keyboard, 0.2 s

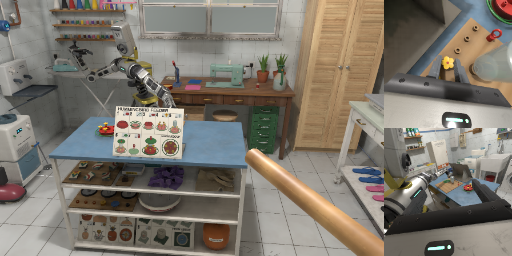R -882 434 2414, 72 7 -69, -69 -6 -72, 110. L -268 842 1754, -65 72 -23, -34 0 94, 30. Base. Camera 880, 0 42 91, 100 0 0

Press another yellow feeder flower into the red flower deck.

L> x29
